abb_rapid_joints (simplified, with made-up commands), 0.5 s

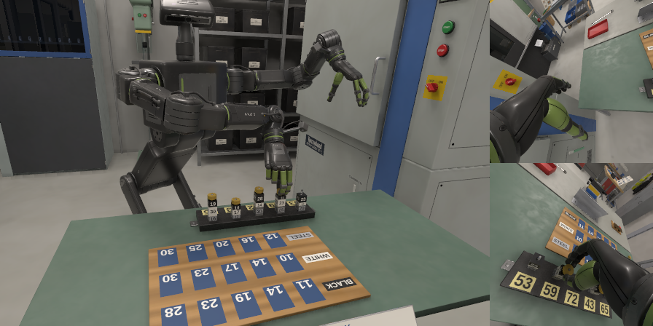R joints 83 8 -96 91 50 -101 119, 502 -1 100, 1 1 -100, 81 -58 1, 19, tips 14 28 124, 24 63 125, 7 63 126, -10 43 56, -22 42 51. L joints 92 65 -62 103 76 -90 35, 501 330 336, 0 0 -100, -100 0 0, 96, tips 15 12 123, 21 -106 124, 4 -106 125, -13 -107 122, -28 -104 102. Torso joints 352. Base. Camera 994 -674 480, -65 68 -34, 71 70 3
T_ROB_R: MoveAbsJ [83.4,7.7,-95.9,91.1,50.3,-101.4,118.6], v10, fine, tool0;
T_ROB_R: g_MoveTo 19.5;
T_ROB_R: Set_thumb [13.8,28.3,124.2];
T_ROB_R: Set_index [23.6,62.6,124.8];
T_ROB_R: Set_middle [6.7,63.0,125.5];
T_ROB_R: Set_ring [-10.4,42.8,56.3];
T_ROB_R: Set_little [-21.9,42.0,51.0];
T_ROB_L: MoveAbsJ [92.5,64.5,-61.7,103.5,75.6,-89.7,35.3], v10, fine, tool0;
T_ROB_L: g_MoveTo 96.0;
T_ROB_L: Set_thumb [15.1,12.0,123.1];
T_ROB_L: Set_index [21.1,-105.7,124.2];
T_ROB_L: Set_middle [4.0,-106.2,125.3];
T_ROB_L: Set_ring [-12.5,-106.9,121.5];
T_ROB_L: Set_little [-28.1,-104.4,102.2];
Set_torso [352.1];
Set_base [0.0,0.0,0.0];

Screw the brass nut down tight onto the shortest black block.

T_ROB_R: MoveAbsJ [85.7,8.5,-98.5,92.5,51.7,-98.0,116.8], v30, fine, tool0;
T_ROB_R: g_MoveTo 36.6;
T_ROB_R: Set_thumb [14.4,20.3,124.2];
T_ROB_R: Set_index [23.7,71.7,124.9];
T_ROB_R: Set_middle [6.3,73.3,125.0];
T_ROB_R: Set_ring [-10.3,41.7,58.9];
T_ROB_R: Set_little [-21.9,40.5,53.3];
T_ROB_L: MoveAbsJ [92.6,64.4,-61.6,103.6,75.6,-89.9,35.5], v10, fine, tool0;
Set_base [0.0,-0.1,0.0];
